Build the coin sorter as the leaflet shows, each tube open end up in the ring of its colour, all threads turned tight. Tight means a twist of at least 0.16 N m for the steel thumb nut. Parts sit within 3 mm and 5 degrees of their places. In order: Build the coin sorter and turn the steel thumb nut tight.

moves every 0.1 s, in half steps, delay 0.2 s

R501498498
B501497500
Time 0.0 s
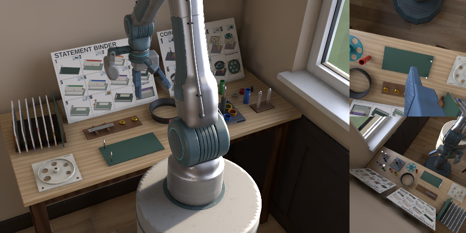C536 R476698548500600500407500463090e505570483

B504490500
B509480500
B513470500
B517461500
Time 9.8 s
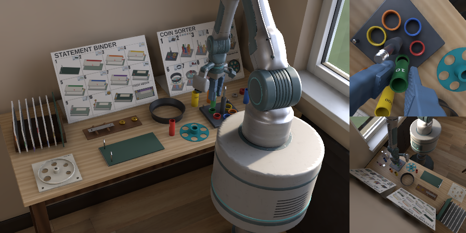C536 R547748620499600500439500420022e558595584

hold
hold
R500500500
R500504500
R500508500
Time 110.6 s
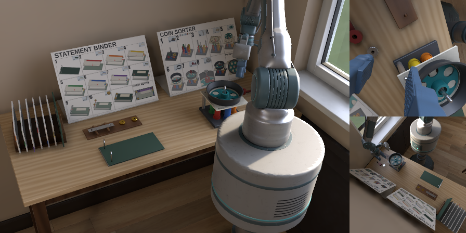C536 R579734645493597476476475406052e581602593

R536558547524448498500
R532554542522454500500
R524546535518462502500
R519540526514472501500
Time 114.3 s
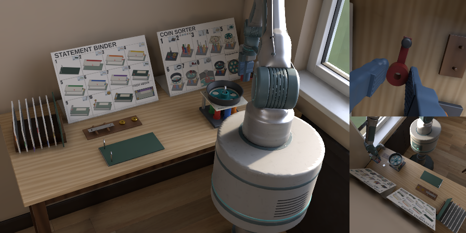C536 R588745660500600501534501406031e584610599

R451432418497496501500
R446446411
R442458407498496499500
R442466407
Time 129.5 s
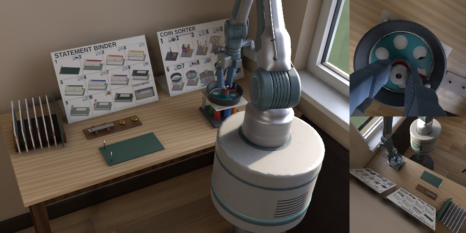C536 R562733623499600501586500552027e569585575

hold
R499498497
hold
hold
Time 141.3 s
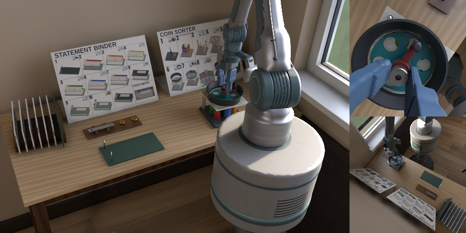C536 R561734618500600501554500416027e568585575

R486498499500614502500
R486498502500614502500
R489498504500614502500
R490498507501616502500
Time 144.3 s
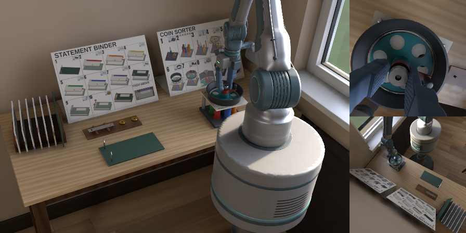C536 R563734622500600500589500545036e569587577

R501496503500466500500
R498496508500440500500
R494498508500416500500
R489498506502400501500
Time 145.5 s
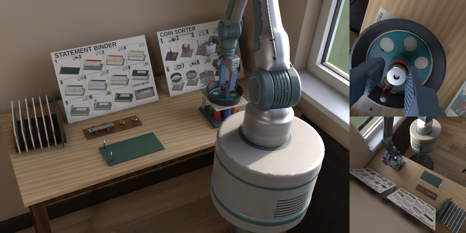C536 R557734624500600501435499576036e566587577

R497498483500386500500
R501498483500386500500
R502498482500386500500
R504496482500386500500
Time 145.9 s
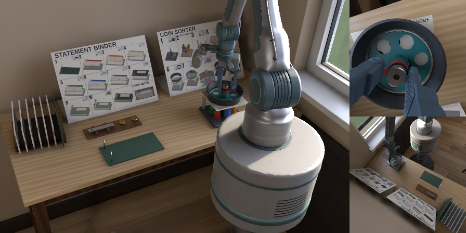C536 R555734621500600501401500510036e565586575

R508496484498386499500
R513498487498386499500
R515498490500384500500
R516498494500384500500
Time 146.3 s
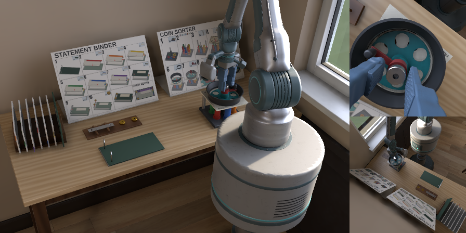C536 R557734618500600500435500424036e565585574

R516498496500386500500
R516498500500386498500
R516498503500384498500
R515498506500384500500
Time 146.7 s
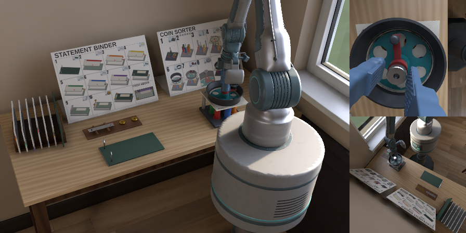C536 R560734617499600500517500401036e567585574

R511498508500386500500
R506498511501394498495
R502498509502414499500
R499498507502440499486
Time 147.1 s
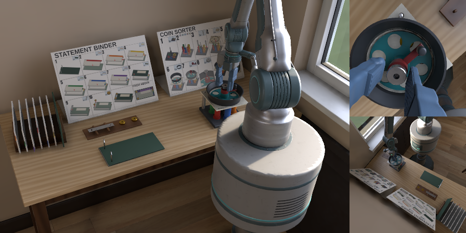C536 R563734618500600500580500440036e569585575

R499498502500470500500
hold
hold
R499496496502512500493
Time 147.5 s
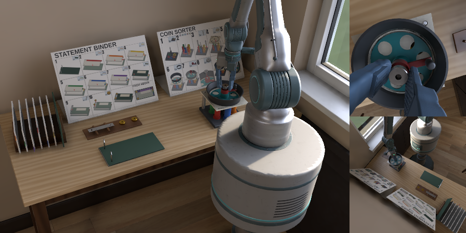C536 R563734620500600500599500484027e569586576

R499496494502536500504
R498498490500562502500
R495498489501584502500
R492498488500600500500
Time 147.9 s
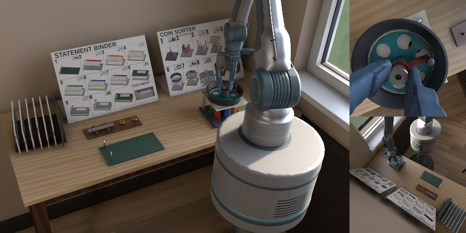C536 R563734620500600501594500466027e569585575

R491496490498608501500
R489498492499612501500
R487498494499614502500
R486498497501616503500
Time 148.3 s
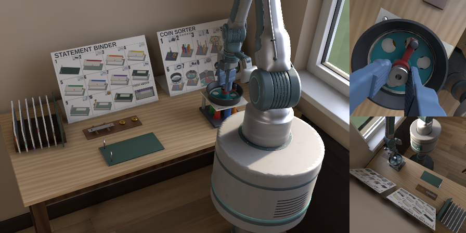C536 R561734618501600500545500410027e568585574

R486498498502616502500
R486498501500614502500
R489498504501614502500
R491498508501616502500
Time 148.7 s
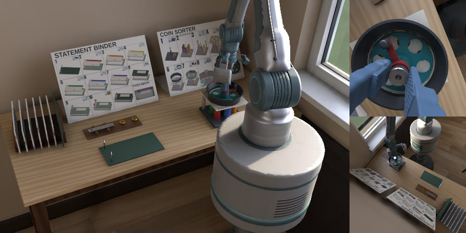C536 R558734618501600500460501408027e566585574

R492498509501616501500
R495498511502614501500
R497498512502614501500
R500498512502616500500
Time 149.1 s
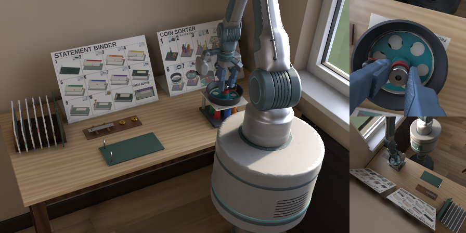C536 R556734620500600500404500471027e565586575

R504498512502614500500
R507498511502614499500
R509498509502614499500
R511498507502614499500
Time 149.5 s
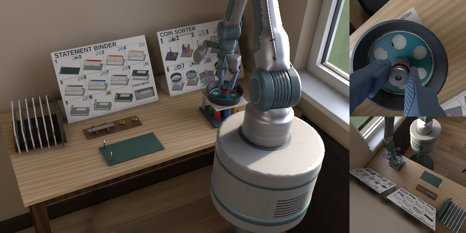C536 R557734622500600500416500555026e566587576

R513498506501614498500
R515498501501616498500
R515498497500616498500
R514498494500614498500
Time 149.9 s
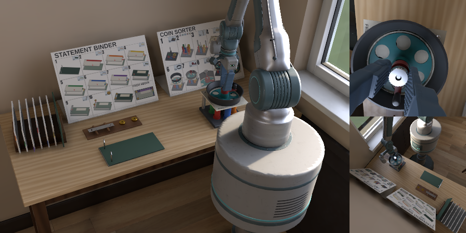C536 R558734624499600500477500597027e567587577

R514498491500614498500
R510498489499606498500
R509498488499586498500
R505498491500560500500
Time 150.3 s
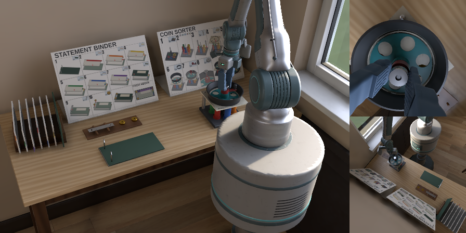C536 R561734624499600501560500580026e569587577

R503498492500530500500
hold
hold
R500498496498498499510
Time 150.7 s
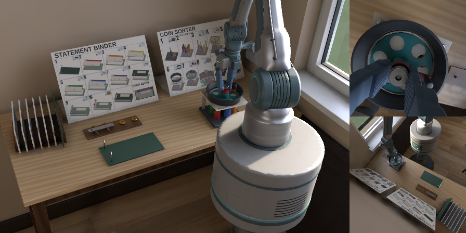C536 R562734623500600501590500543026e569586576

hold
hold
hold
R499496497500498500500
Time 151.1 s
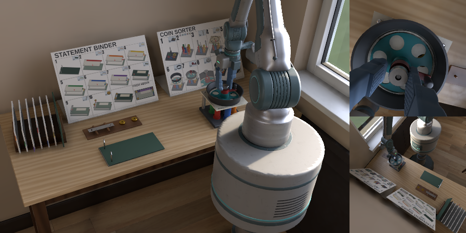C536 R562734622500600500590500544033e569586577

R499496502500480500500
R499498506500454500500
R496498507500430500500
R493498507500414500500
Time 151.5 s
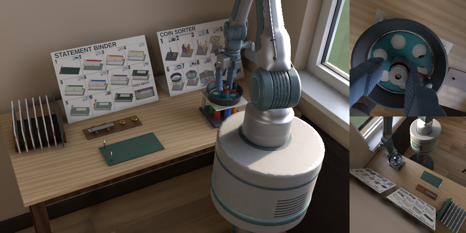C536 R563734623500600500585500553037e569586577

R489496506500402500500
R488496504500396500500
R485496500500394500500
R485498497500394500500
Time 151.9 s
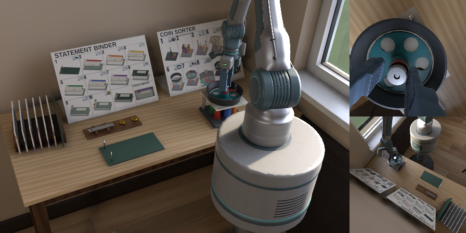C536 R561734625500600500533500594037e568587577

R486498496502394500500
R487498494502394500500
R487496489500394500500
R490496486499394502500
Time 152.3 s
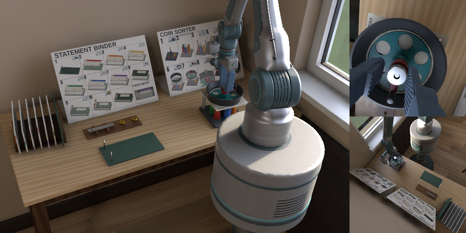C536 R558734625501600501455500589037e566587577

R493498485499394501500
R494498485500394500500
R498498484500394500500
R501498484500394500500
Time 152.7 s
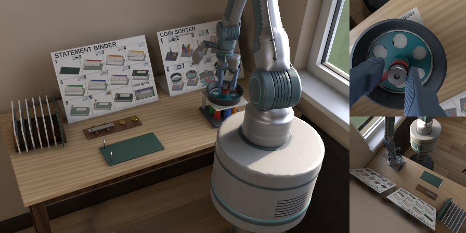C536 R556734622500600501404500529037e565586576

R504498484500394500500
R505496485500392500500
R508498486500392500500
R511498488498394499500
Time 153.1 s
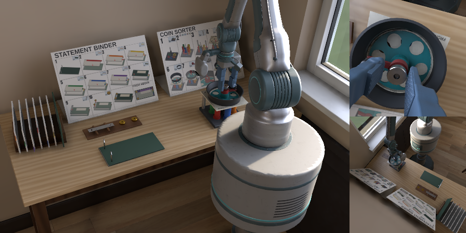C536 R556734619500600501413500451037e565585575

R513498491499394499500
R515498493500394500500
R516498496500394500500
R516498500500394500494
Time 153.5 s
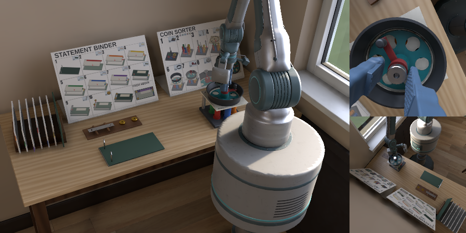C536 R558734617499600501475500403037e566585574

R512498503500410500500
R507498504500432498482
R503498503501460498500
R499498497500484500500
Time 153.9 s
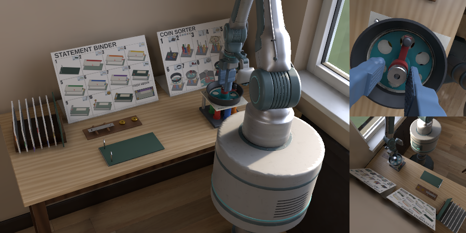C536 R561734617499600500545500411030e569585574

hold
hold
hold
R496498495500526500500
R494498494500552500500
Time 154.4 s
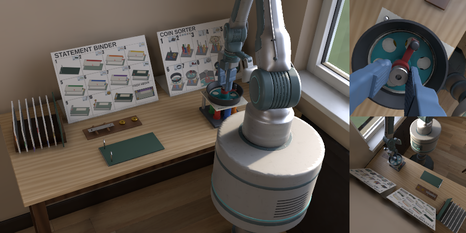C536 R561734618499600500556500417027e569585575

R491498495500572500500
R489498495500586500500
R486498496500598500500
R486498499500602502490
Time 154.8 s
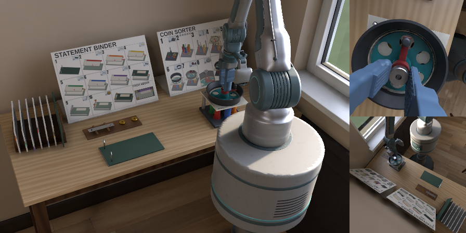C536 R561734618500600500533500405027e568585574

R486498502500604502500
R489498504503604501500
R489498506501604502500
R491498508501604502500
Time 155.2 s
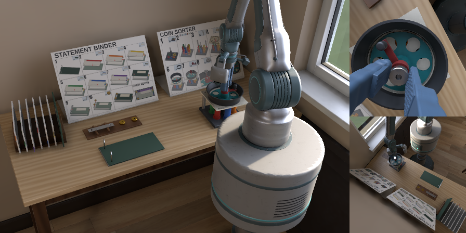C536 R558734618500600500451500413026e566585574

R494498511502604501500
R496498512502604501500
R499498512502606501500
R501498510502604500500
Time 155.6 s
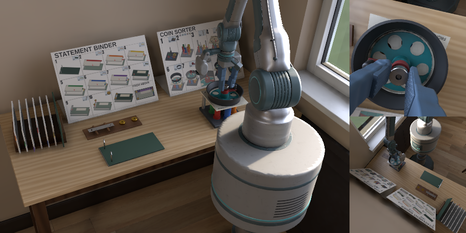C536 R556734620500600500404500473026e565586575

R503498510502604500500
R507498508502602499500
R507498508502586499500
R507498505502568499500
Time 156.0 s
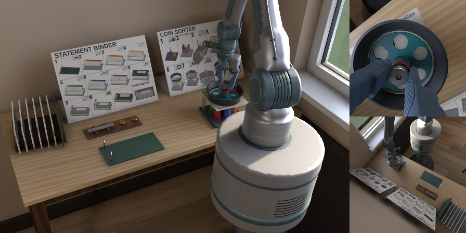C536 R556734622500600500413500549026e566587576

R506498502501548498500
R504498501501534498500
R504498500501528498500
R504498500501526498500
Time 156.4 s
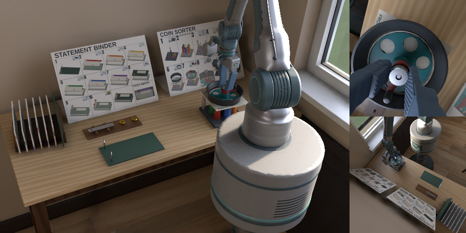C536 R558734624500600500451500587026e566587577

R504498500500526500500
R504498500500526500500
R504498499501526498500
R504498499500528498500
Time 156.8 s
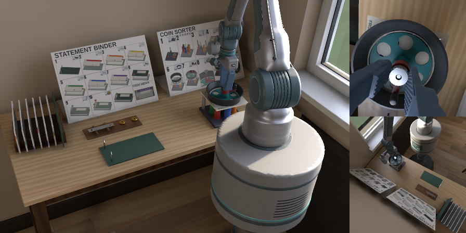C536 R558734624500600500468500595026e567587577

R504498499500528500500
R504498499500526500500
R504498498500526500500
R504498498500526500500
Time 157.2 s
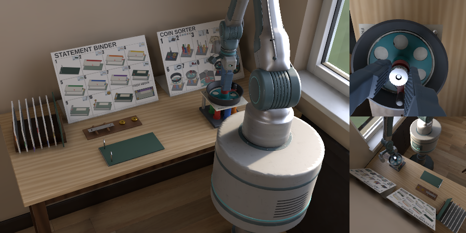C536 R559734624500600500491500600026e567587577

R504498498500528500500
R506498498500528498500
R504498498500526498500
R506498497500526500500
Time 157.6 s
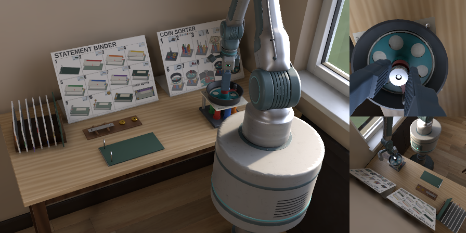C536 R560734624500600500509500600026e567587577

R505498497500528500500
R505498496500528500500
R505498496500528500500
R505498496500526500500
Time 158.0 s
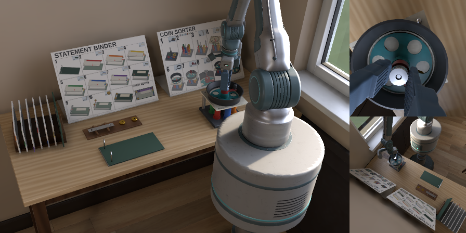C536 R560734624500600500532500595026e568587577

R503498497499520498500
R503498496499514498500
R501498497498512501500
R499498498500498500500
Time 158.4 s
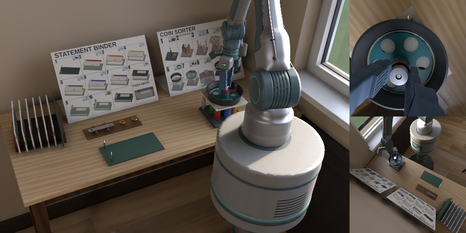C536 R561734624500600501547499588026e568587577

hold
hold
hold
hold
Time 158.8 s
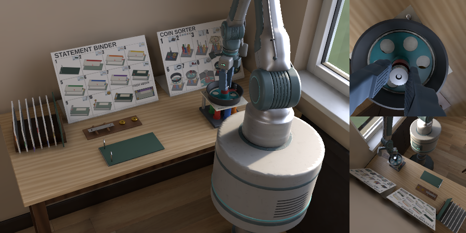C536 R561734624501600500550499587026e568587577

R501498497500504500500
R501498497500508500500
R501498497500508500500
hold
hold
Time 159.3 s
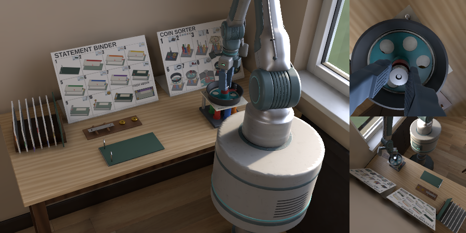C536 R561734624501600500552499585026e568587577

hold
hold
hold
R501498497
hold
hold
R502498496500502500514
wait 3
R499498498
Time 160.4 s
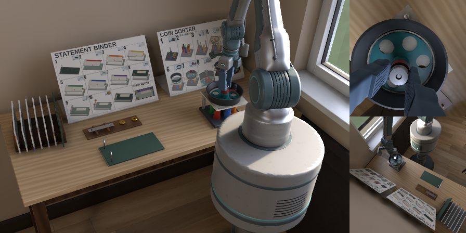C536 R561734624501600500553499585036e568587577

R499498498
R500496500
R501494502
R501482502500500500520
R502464499
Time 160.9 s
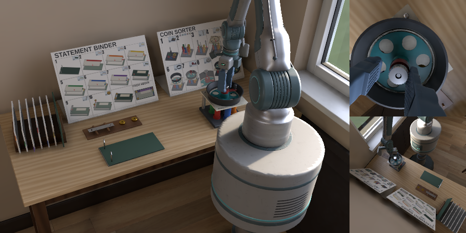C536 R562734624501600500553499585040e568587577

R501440497
R501420497
R499412498
R499418498
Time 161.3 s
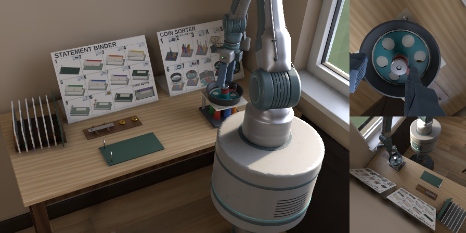C536 R562725624501600500553499585060e569583572

R499434498
R500454500
R500472500
hold
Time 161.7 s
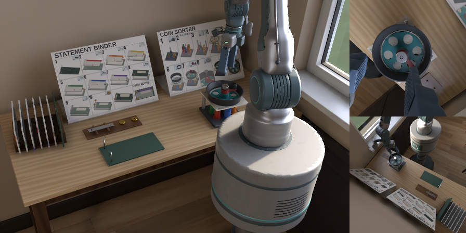C536 R562710624501600501553499585060e571576560

hold
hold
hold
hold
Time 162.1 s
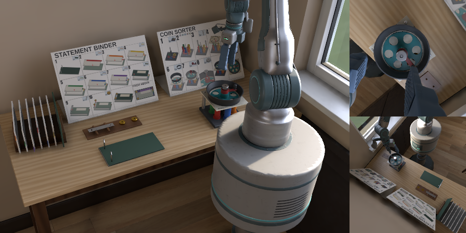C536 R562707624501600500553499585060e571575558

hold
hold
hold
hold
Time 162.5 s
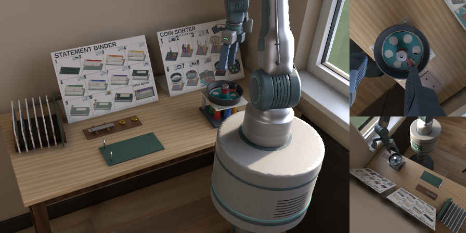C536 R562707624501600500553499585060e571575558

hold
hold
hold
hold
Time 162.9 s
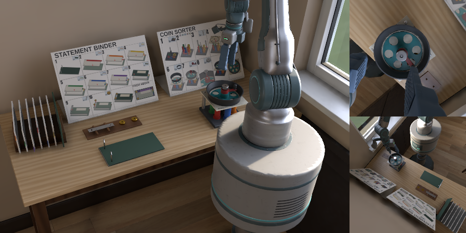C536 R562707624501600500553499585060e571575558

done
